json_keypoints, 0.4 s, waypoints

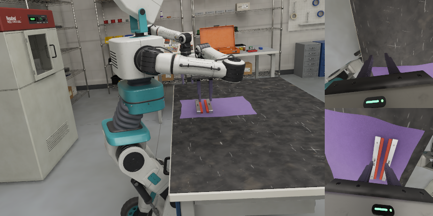R 368 -53 192, 6 14 -99, -93 37 -1, 44. L 390 213 230, 0 0 -100, 94 -34 0, 44. Base. Camera -248 -1267 606, 28 91 -31, 94 -32 -9
{"right": {"points": [360.6, -69.3, 311.0, 397.5, -64.6, 192.5, 338.3, -41.3, 192.1]}, "left": {"points": [389.8, 212.3, 350.1, 420.2, 202.1, 230.1, 360.1, 223.5, 230.0]}, "base": [0.0, 0.0, 0.000]}

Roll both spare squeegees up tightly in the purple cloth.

{"right": {"points": [263.0, -42.6, 319.2, 295.0, -47.8, 199.4, 232.1, -37.8, 199.1]}, "left": {"points": [297.2, 185.4, 319.5, 328.1, 179.9, 199.3, 265.0, 189.7, 199.6]}, "base": [-0.1, 0.0, 0.000]}
